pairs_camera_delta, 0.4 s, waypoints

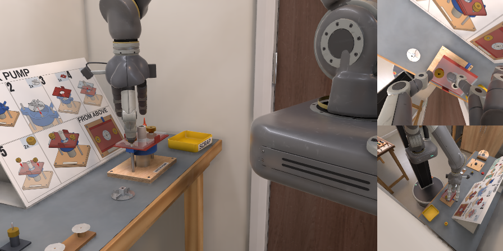R -137 7 901, 1 96 28, -13 -27 95, 32, tips 0 -29 176, 30 123 159, 0 26 178, -30 125 156. Base. Camera 1192, -1 -96 -27

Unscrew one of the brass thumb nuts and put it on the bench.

position x=+0 y=+10 z=+3 grip=+1 thumb thumb_x=+0 thumb_y=-1 thumb_z=+0 index index_x=+0 index_y=+2 index_z=-2 middle middle_x=+0 middle_y=+0 middle_z=+0 ring ring_x=+0 ring_y=-1 ring_z=+0 | base forward=+0 left=+0 turn_left=+0.0
